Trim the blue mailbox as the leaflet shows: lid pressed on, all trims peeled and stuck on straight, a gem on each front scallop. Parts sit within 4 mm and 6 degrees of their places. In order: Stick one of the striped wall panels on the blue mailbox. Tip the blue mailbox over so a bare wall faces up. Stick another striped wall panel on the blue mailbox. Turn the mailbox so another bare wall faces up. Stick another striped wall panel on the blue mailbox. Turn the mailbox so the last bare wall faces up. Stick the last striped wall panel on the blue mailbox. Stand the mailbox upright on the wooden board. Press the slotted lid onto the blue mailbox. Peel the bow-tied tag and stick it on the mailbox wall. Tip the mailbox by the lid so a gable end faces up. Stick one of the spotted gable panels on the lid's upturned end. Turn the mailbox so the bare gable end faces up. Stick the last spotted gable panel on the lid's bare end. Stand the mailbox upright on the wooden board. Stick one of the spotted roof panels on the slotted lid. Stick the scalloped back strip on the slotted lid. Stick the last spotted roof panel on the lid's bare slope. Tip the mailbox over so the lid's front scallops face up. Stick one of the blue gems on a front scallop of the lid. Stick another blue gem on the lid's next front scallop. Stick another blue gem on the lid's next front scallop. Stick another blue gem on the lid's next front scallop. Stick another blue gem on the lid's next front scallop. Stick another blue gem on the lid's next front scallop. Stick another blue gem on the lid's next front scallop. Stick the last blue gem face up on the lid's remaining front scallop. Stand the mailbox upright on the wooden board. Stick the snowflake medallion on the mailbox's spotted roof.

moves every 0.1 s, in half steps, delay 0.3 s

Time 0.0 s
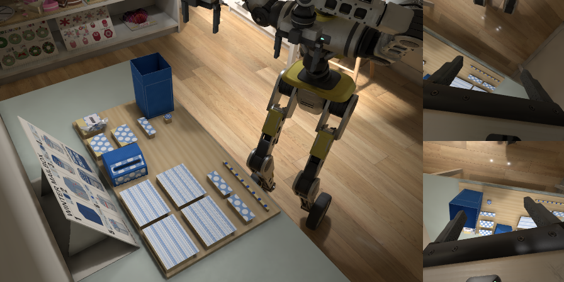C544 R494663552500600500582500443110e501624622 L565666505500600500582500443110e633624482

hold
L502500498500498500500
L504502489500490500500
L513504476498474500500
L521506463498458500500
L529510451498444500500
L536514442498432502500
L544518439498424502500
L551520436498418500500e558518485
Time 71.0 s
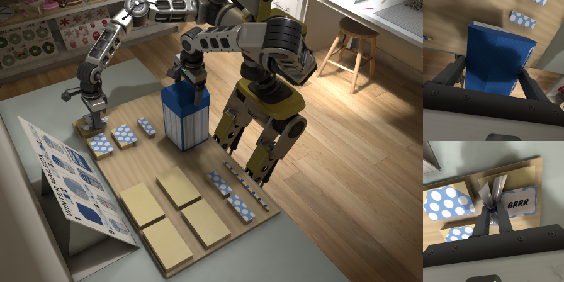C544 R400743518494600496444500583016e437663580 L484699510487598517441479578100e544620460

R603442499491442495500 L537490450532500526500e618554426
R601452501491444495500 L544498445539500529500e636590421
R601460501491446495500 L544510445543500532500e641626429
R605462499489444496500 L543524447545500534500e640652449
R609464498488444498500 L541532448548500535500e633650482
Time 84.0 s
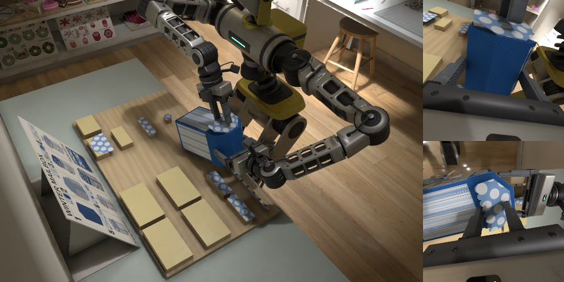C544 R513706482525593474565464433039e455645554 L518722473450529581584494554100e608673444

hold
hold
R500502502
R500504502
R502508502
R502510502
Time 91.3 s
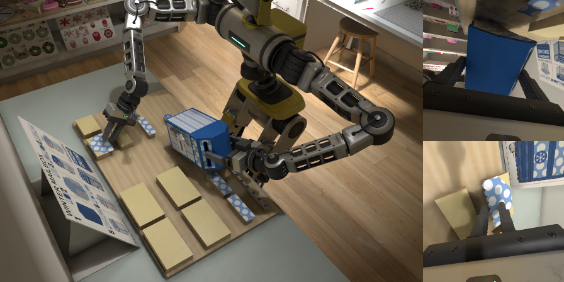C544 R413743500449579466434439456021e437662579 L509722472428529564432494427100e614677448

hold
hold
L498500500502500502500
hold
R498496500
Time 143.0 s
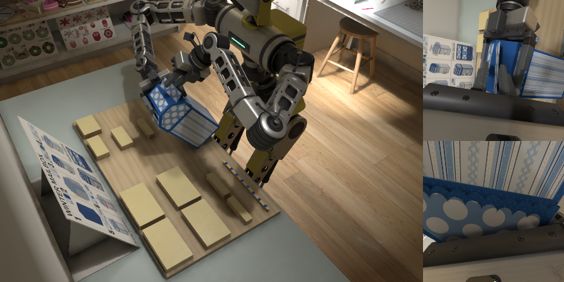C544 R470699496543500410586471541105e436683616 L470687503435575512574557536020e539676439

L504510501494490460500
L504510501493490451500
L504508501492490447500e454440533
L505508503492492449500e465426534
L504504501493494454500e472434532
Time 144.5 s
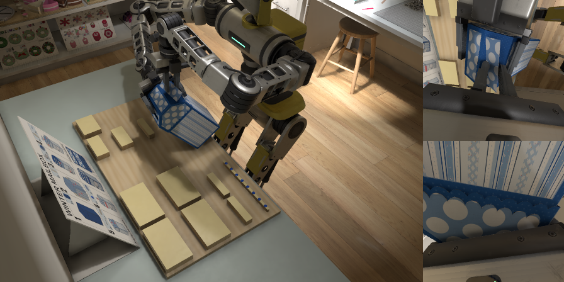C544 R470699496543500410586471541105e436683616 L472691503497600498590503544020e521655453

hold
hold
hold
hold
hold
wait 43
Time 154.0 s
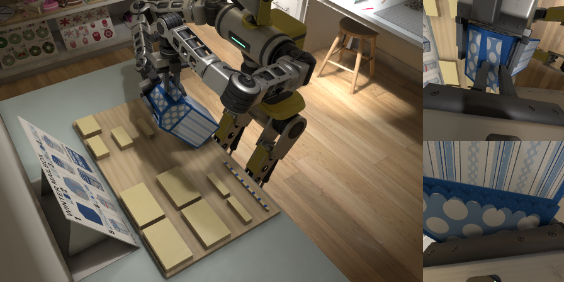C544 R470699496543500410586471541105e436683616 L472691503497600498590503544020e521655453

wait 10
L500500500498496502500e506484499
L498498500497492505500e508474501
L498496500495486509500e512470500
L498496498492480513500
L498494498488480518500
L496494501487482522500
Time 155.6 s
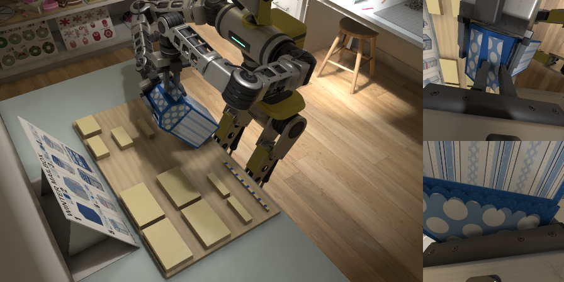C544 R470699496543500410586471541105e436683616 L472690503495600497588506547020e522652453

L498492498485488524500
L500492498483494525500
L500492500483498523500
L498494500485500520500
L498496500488500516500
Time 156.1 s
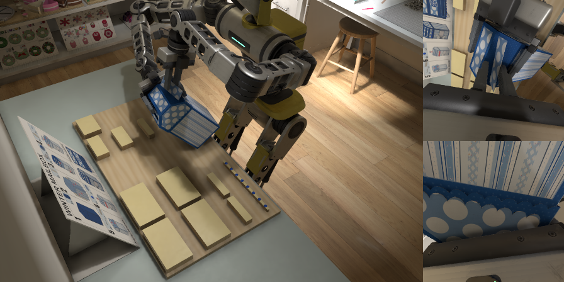C544 R470699496543500410586471541105e436683616 L471689503477596483576528558020e524647453

L500498500493500509500
hold
hold
L500500500500500500480
hold
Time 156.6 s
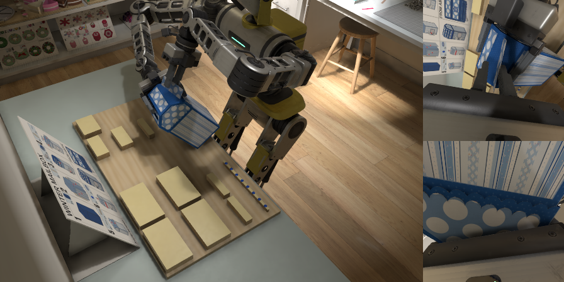C544 R470699496543500410586471541105e436683616 L471688503464589473571545555020e525643454

hold
hold
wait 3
L500496500
L500494500498502500500
L500490498496506503500
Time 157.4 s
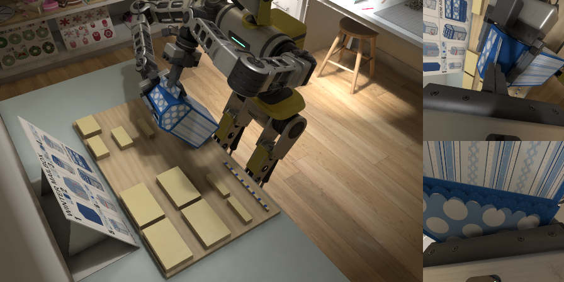C544 R470699496543500410586471541105e436683616 L471688503464589473571545554000e525643454

L500488498497514507500
L498488498495520509500
L496490499493524509500
L496494499493520509500
L498496498495514507500
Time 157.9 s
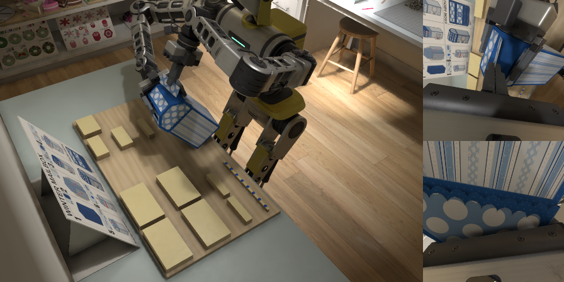C544 R470699496543500410586471541105e436683616 L471685503459588474573548548000e527643454

hold
hold
hold
hold
hold
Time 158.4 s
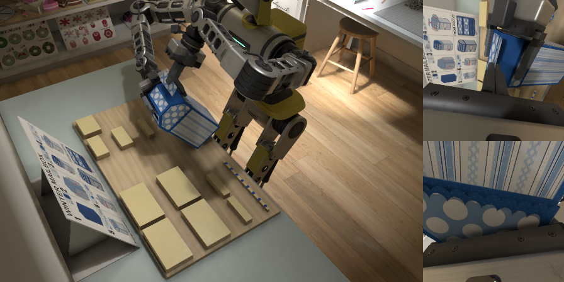C544 R470699496543500410586471541105e436683616 L470684502451584476576554536000e529643451

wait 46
L501494496
L503486490
L508482471
L514484447500498500500
L525496420500498502500
L534510402498496502500e591528446
L547524394498496502500e608538448
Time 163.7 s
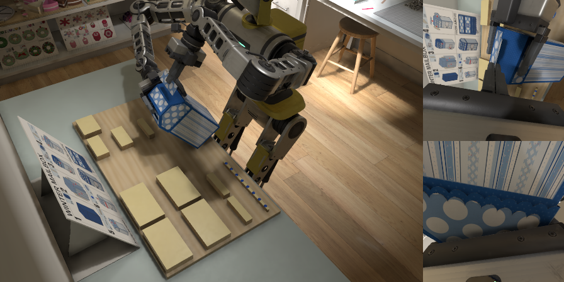C544 R470699496543500410586471541105e436683616 L471682499451584476576555536000e532643449

L556534397498496502500e617548455
L562546400500496502500
L563552406501496504500
L566556409
L568560413498496502500
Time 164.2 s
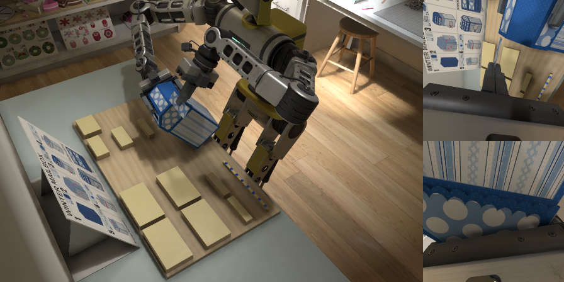C544 R470699496543500410586471541105e436683616 L481685474450583474573556538000e557652436

L569566417498496502500
L570570423500496502500
L570574429500496502500
L569580435498496502500
L568586441499496504500
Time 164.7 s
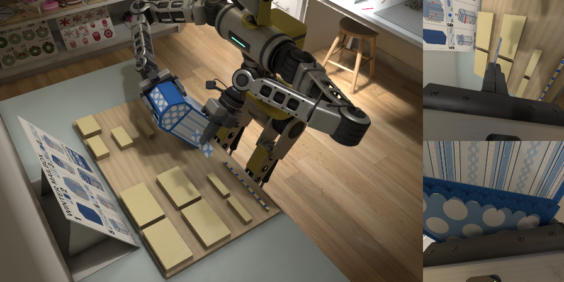C544 R470699496543500410586471541105e436683616 L499701450448581473570559540000e593668436

Re500500500 L565592450501496504500e568508553
L559592463500496502500
L549586475
L536570485500498502500
L523552491
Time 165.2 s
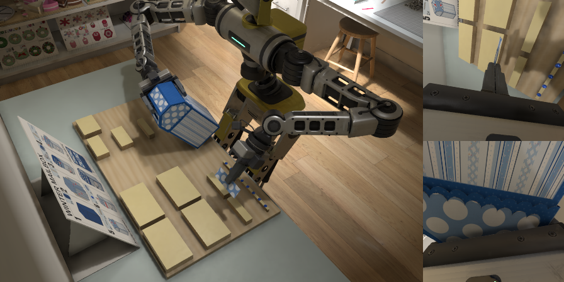C544 R470699496543500410586471541105e436683616 L517724433447579471567561542000e618672451

L512532496500498500500
L504516499500500500520
L500506500500500500500
hold
L498500500
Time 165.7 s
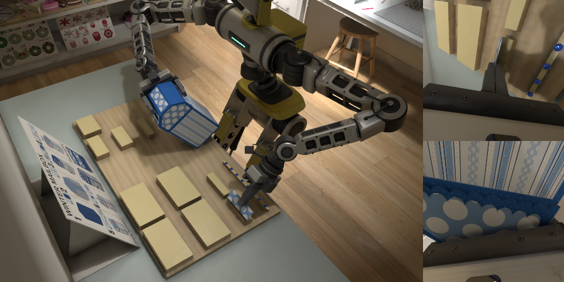C544 R470699496543500410586471541105e436683616 L526741429446579470566562544000e622672454

hold
hold
hold
L502504502
L502508502
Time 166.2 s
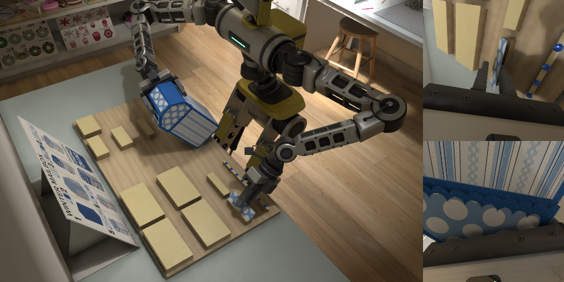C544 R470699496543500410586471541105e436683616 L526741429446579470566562544020e622672454

L505514503
L505518503
L505520503
L504520501
L502524502
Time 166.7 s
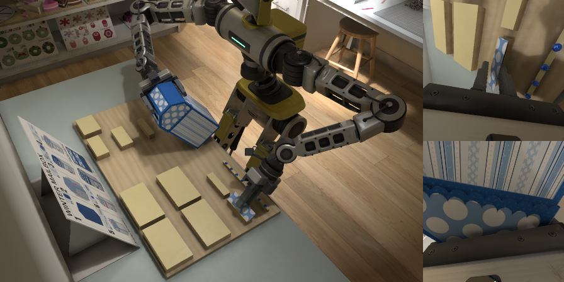C544 R470699496543500410586471541105e436683616 L526743429446579470566562544020e622672454

L500510500
hold
L502504500502500498504
L502504500505498493500
L504504501508498487500
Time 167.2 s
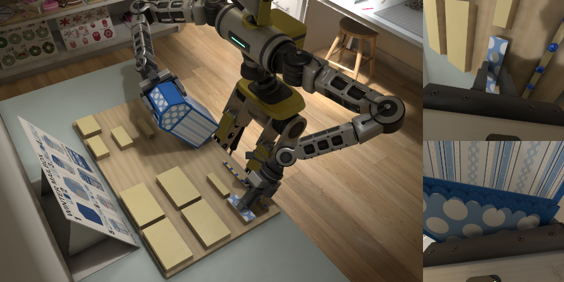C544 R470699496543500410586471541105e436683616 L527747430446578470565562543020e621672453

hold
hold
hold
hold
hold
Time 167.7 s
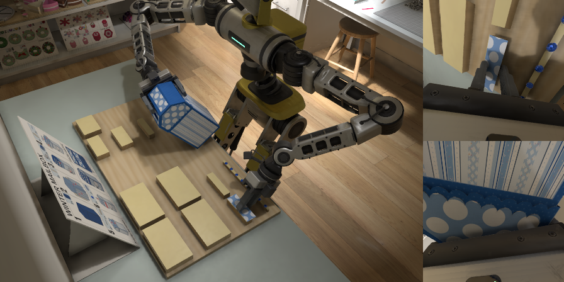C544 R470699496543500410586471541105e436683616 L527747430451582472568557546025e620672452

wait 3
L502502502500500500500
L503500504498500500500
L503498504494498503500
L503494506493496505500
L501492504493498505500
L500494502494498503476
hold
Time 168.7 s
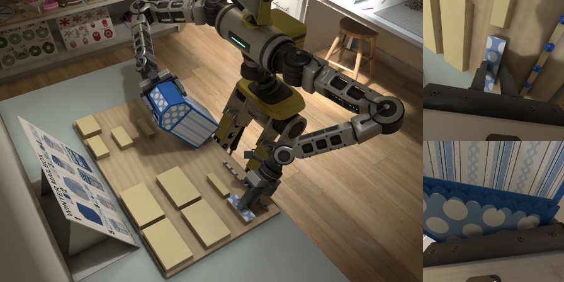C544 R470699496543500410586471541105e436683616 L528747430450581470568558545024e620672452

hold
hold
hold
L498498500
L498496500
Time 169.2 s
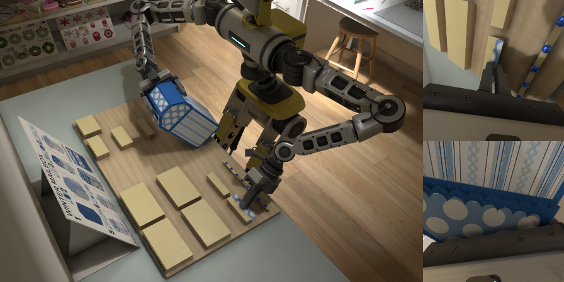C544 R470699496543500410587471541105e436683616 L528746431449579466565562544006e622672454

L496486499
L492472497
L479448497
L461424498498502502500
L438408505498504502500
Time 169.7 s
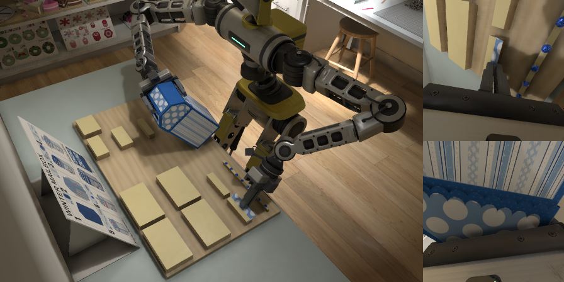C544 R470699496543500410586471541105e436683616 L528745431449579466566561544005e622672454

L436410516500504500500
L427408527500506500500
L421410540502504498500
L417416553502504498500
L418420563500504498500e389476448
